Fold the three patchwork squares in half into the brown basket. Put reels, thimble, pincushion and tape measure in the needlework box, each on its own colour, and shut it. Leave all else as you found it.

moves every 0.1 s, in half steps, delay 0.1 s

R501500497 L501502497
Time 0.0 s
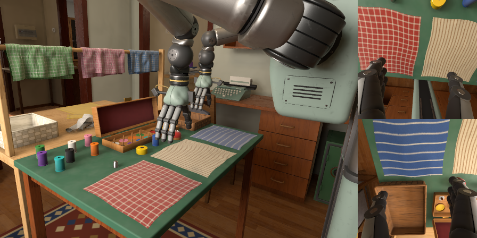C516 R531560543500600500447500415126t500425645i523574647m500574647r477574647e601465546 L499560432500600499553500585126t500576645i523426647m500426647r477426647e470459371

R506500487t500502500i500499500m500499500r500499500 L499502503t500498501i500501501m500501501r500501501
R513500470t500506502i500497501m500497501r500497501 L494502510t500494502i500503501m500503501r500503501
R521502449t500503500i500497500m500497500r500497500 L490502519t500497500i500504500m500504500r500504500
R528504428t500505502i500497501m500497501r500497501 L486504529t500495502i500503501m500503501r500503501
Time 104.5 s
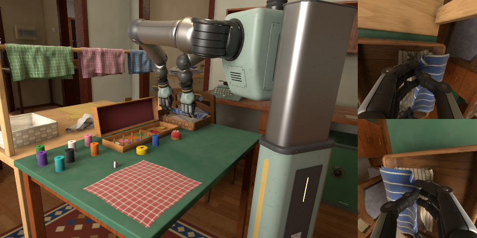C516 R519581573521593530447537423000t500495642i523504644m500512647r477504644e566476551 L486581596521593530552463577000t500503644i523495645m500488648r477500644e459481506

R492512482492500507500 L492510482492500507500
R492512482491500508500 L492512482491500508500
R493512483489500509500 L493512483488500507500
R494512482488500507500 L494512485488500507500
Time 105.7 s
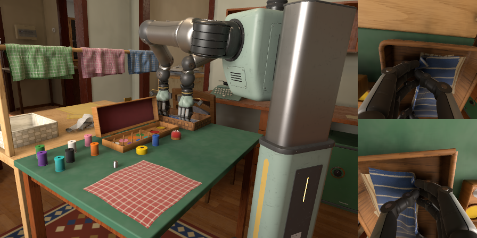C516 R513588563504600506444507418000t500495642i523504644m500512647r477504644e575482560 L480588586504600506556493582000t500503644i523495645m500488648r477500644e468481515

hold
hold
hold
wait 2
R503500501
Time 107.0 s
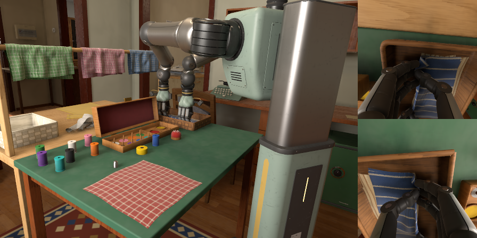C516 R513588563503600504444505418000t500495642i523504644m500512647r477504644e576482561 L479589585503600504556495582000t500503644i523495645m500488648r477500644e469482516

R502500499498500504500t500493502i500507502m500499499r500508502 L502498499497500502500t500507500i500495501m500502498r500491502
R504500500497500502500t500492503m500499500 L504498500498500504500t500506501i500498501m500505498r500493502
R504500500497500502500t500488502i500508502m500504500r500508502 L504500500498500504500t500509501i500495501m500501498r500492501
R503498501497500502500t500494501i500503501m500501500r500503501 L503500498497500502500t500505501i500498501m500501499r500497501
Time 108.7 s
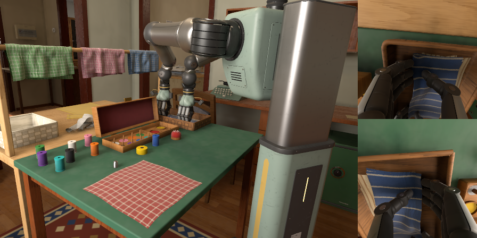C516 R513588563500600500444500417017t500482645i523517646m500517646r477517647e579482563 L479588585501600500556500583017t500518645i523483646m500484646r477483647e473482518

R500482496i500501500m500501500r500501500 L500482493i500499500m500499500r500499500
R500480496t500499500 L500478496t500501500
R502480496t500498500i500502500m500502500r500502500 L501478497t500502500i500498500m500498500r500498500
R504476500t500498500i500502500m500503500r500503500 L503476498t500502500m500497500
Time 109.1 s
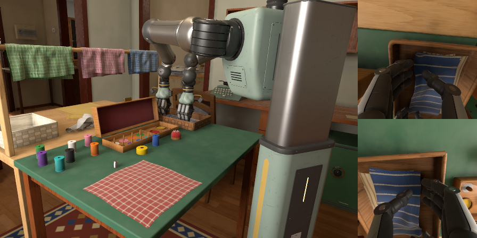C516 R512584562500600500444500417019t500481645i523518646m500517646r477517647e579480563 L479584585501600500556500583019t500519645i523482646m500483646r477482647e471479517

R507474500m500502500r500502500e503474498 L506474499i500498500m500498500
R509474499t500495500i500504500m500504500r500504500e507476500 L508472502t500505500i500495500m500496500r500496500
R514472501t500498500i500502500m500501500r500501500e511476503 L510472501t500502500i500498500m500499500r500498500
R517470502t500495500i500505500m500504500r500504500e515478505 L513470502t500505500i500496500m500496500r500495500
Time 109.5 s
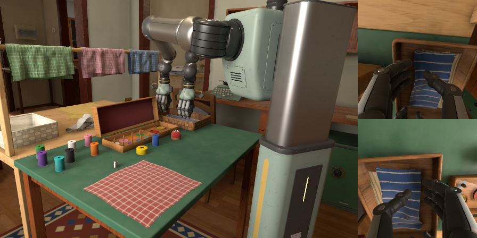C516 R513578562500600501444500417026t500477645i523521646m500521646r477521647e581474564 L480578585501600500556499583026t500523645i523479646m500479646r477479647e471475516

R518468503t500498500i500502500m500502500r500502500 L513468506t500502500i500499500m500498500r500498500
R517476502t500496500i500504500m500505500r500505500 L513474506t500505500i500496500m500495500r500495500
R513482502t500493500i500507500m500507500r500507500 L511482503t500507500i500493500m500493500r500493500
R507490500t500493500m500507500r500507500 L507490500t500507500i500493500m500493500
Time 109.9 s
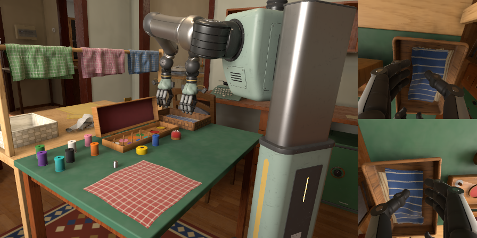C516 R516571563500600500444500417033t500474645i523525647m500525647r477525647e585470565 L482571586501600500556500583033t500526645i523476647m500475646r477475647e473472517

hold
R502502499
hold
hold
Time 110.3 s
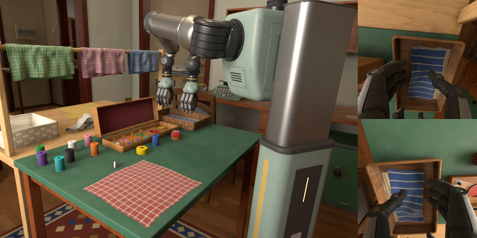C516 R517570563500600500444500417044t500468645i523530647m500530647r477530647e585470565 L482571587501600500556500583044t500532645i523470647m500470646r477470647e473472517

hold
R508500491500506500500 L513500495501506502500
R513500483500512500500t500499500i500501500m500501500r500501500 L526500489501512502500t500501500i500499500m500499500r500499500
R521500472500518500500 L542500485500518500500
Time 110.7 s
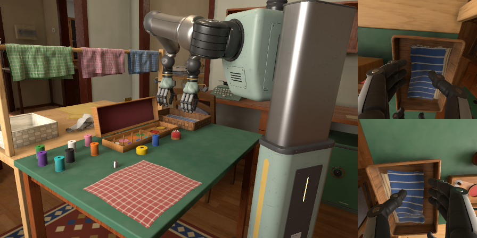C516 R517570562500600500441500419045t500468645i523530647m500531647r477531647e585470565 L484571586500600500559500581045t500532645i523470647m500469646r477470647e473471517

R526500464500522500500t500498500i500502500m500501500r500501500 L552500482498522501500i500498500m500499500r500498500
R526500462500526500500m500501500r500501500 L556500481499526503500t500501500m500499500
R527500463500526500500m500501500r500501500 L558498480500526500500t500502500m500499500r500498500
R527498463498526501500i500501500m500501500r500501500 L558498480500526500500i500499500m500499500
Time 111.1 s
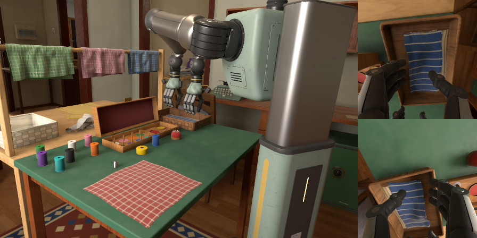C516 R522570555500600500428500430047t500466645i523532647m500532647r477532647e589471568 L495570583499600500572500570047t500533645i523468647m500468646r477468647e474469517

R526498462498526501500t500499500i500502500m500502500r500502500 L556500481500526500500i500499500m500498500
R526500462500526500500e510500506 L558500480498526501500i500499500r500499500
R526500462500524500500t500498500e508490502 L556500481498526501500t500502500i500498500m500498500r500498500
R526500462500524500500i500501500m500501500r500501500e507486500 L556500481500526500500
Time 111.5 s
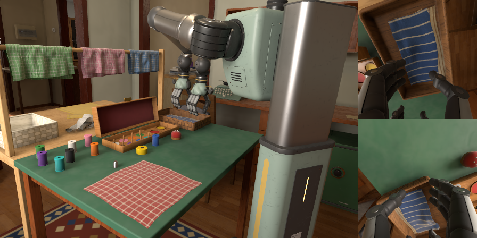C516 R528570547499600500416500446049t500466645i523533647m500533647r477533647e592472570 L507570579499600499584501554050t500534645i523467647m500467646r477467647e477467518

R526500462500526500500t500498500i500501500m500501500r500501500 L556500481500524500500
R526500462500526500500m500502500r500502500 L553500481500524500500i500499500m500499500r500499500
R526500462498526501500i500502500e504494500 L556500481500526500500t500502500i500498500m500498500r500499500
R526500462497526499500t500498500e504490500 L558500480500526500500
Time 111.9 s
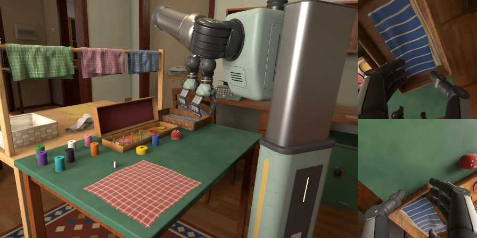C516 R533570539499600500407499463052t500464645i523534646m500534647r477534647e593471570 L518570575499600500593501538052t500536645i523466647m500466646r477466647e481465520

R526498464500524500500m500501500r500501500 L555500480499524503500r500498500
R521500469500520500500m500501500r500501500 L544500484499520503500
R515500478500514500500 L531500489500514500500r500499500
R506502487500508500500 L517500493499508498500
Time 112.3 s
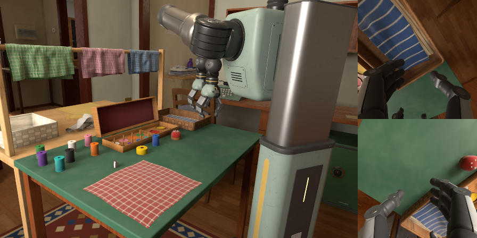C516 R538569532498600500402499479054t500463645i523535646m500535646r477535647e594470570 L529569572498600500598502522055t500537645i523465646m500465646r477464647e486464522

R501502495 L505502497
hold
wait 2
L501500497
R501502497
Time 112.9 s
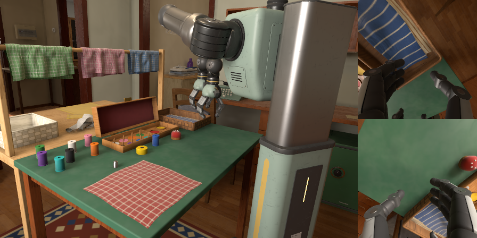C516 R538569531498600500402499481055t500463645i523535646m500535646r477535647e594471570 L530569572499600499598502519055t500537645i523465646m500465646r477464647e487464523

L498500497
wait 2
R501502497 L502500499
hold
B499502503
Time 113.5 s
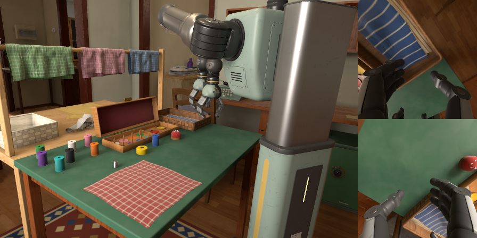C516 R538569531499600500402499480055t500463645i523535646m500535646r477535647e593471570 L530569572499600499598502519055t500537645i523465646m500465646r477464647e487464522

B495506511
B488513522
R496500493 B482520534
B476526545
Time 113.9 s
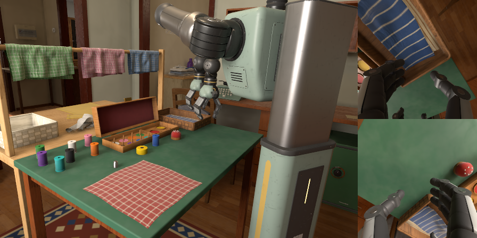C516 R533570525498600500403498476055t500463645i523535646m500535646r477535647e588471567 L523570566498600498597502524055t500537645i523465646m500465646r477464647e483464516

B471531554
B466535562
B463538569
B460541574
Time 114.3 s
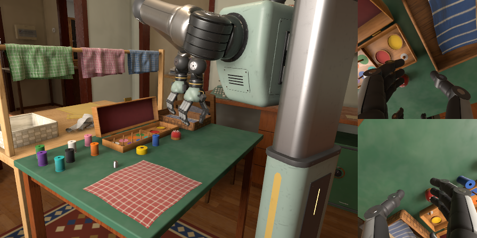C516 R514569497498600500408498460055t500463645i523535646m500535646r477535647e563471550 L497569535499600499592502540055t500537645i523465646m500465646r477464647e468463483

R502500496500500500500 B459542576
B457543578
B457543578
L503500498501500502500 B459541575
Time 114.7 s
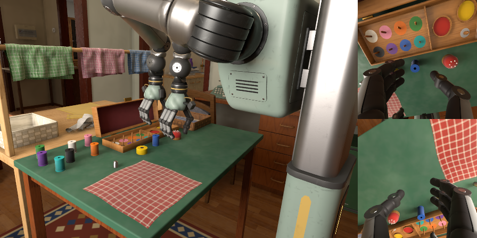C516 R497569455499600499420499440055t500463645i523535646m500535646r477535647e534471519 L472569489499600499580501560055t500537645i523465646m500465646r477464647e456464432

R503502501 B462539571
B466535564
B470531556
R503502505 B475526547
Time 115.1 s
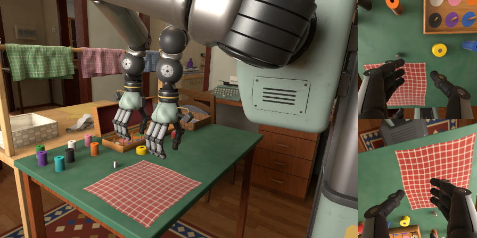C516 R491569416499600499434499425055t500463645i523535646m500535646r477535647e513471485 L459569443499600499566501575055t500537645i523465646m500465646r477464647e455464383

B481521536
B487515526
B494508513
hold
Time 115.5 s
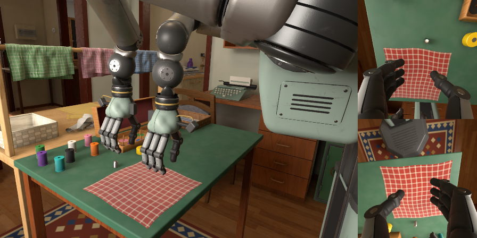C516 R491569396499600499442499418055t500463645i523535646m500535646r477535647e505471465 L457569421499600499558501582055t500537645i523465646m500465646r477464647e459464357

hold
hold
hold
hold
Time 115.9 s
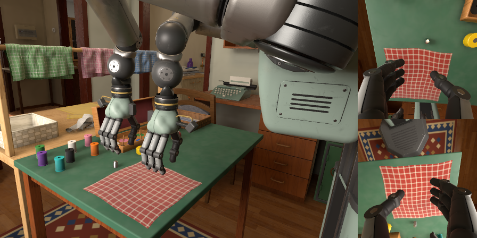C516 R490570398499600499442498419055t500463645i523535646m500535646r477535647e504471464 L457569422499600498558502581055t500537645i523465646m500465646r477464647e460464356

hold
hold
hold
hold
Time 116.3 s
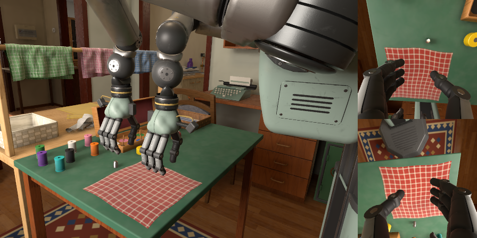C516 R491569397499600499442498418055t500463645i523535646m500535646r477535647e504471464 L457569421499600499558502582055t500537645i523465646m500465646r477464647e459464356

R503516501 L504516502
R505530501 L505534501
R505544501 L506550503
R505554501500498500500 L507558505500498500500
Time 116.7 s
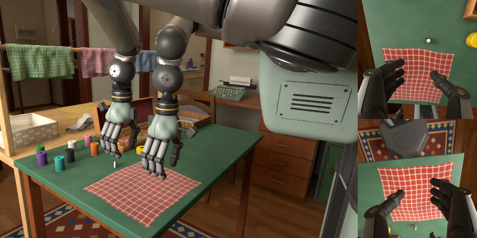C516 R491573397499600499442498418055t500463645i523535646m500535646r477535647e504473464 L457574421499600498558502582055t500537645i523465646m500465646r477464647e459466357

R506554503 L507558505
R506548503 L505552504
R504540500 L504542502
R504534500 L503534501
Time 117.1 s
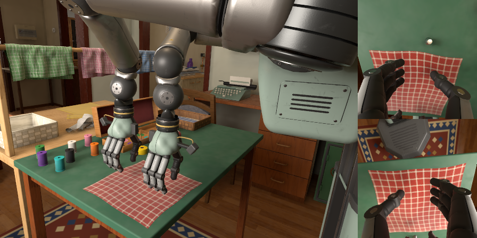C516 R492584398499600499443499418055t500463645i523535646m500535646r477535647e502481463 L458586422499600498557502582055t500537645i523465646m500465646r477464647e459474360

R502528499 L503530501
R502526499 L503528501
R502522499e498502497 L502522499
R503518501e499502498 L502518499
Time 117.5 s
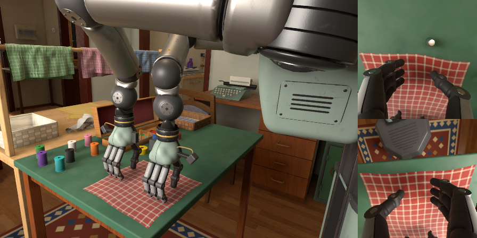C516 R492590397499600499443499418055t500463645i523535646m500535646r477535647e502485462 L458592423499600498557502582055t500537645i523465646m500465646r477464647e459478362

R501512502 L502510499
R503510501 L502508499
Lt500501500
Ri500501500r500501500
hold
Rm500501500
Rt500501500i500499500m500499500r500499500 Lt500499500i500501500m500501500r500502500
